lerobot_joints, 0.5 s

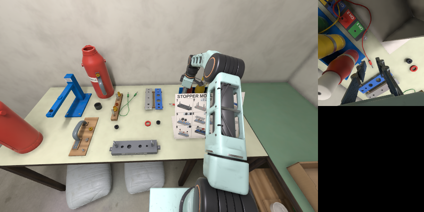R joints 12 62 14 58 -8 58 111, 696 -40 139, 5 9 -99, -92 39 -1, 37. Torso joints 426. Base. Head 0 47. Camera 0 135 782, 68 0 -73, 0 -100 0
{"j1.pos": 12.3, "j2.pos": 62.4, "j3.pos": 13.7, "j4.pos": 58.0, "j5.pos": -7.6, "j6.pos": 57.9, "j7.pos": 110.9, "grip.pos": 27, "t1.pos": 426.1, "forward.pos": 0.0, "left.pos": 0.0, "turn_left.pos": 0.0, "pan.pos": -0.1, "tilt.pos": 46.9}

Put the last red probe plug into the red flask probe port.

{"j1.pos": 22.5, "j2.pos": 68.8, "j3.pos": 23.4, "j4.pos": 64.6, "j5.pos": 2.2, "j6.pos": 39.7, "j7.pos": 107.0, "grip.pos": 27, "t1.pos": 426.2, "forward.pos": 0.0, "left.pos": -0.1, "turn_left.pos": 0.0, "pan.pos": -0.1, "tilt.pos": 46.9}
